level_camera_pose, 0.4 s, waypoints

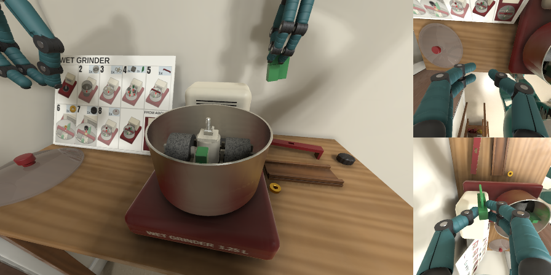R 145 4 339, -10 99 4, -8 3 -100, 9, tips 0 -12 144, 12 14 146, -12 15 146. L -257 32 230, 0 100 1, 99 1 -17, 22, tips 0 20 146, 12 -19 147, -12 -19 146. Base. Head -2 32. Camera 276, 0 53 85, 100 0 0
R536501335490599504492503400009t500500500i500500500m500500500 L436508308500600501599501483022t500500500i500500500m500500500 B500500500 E500500

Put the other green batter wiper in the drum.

R521497327493599490559496420000t500530481i500474486m500476488 L436508308500600501599500483022t500501500
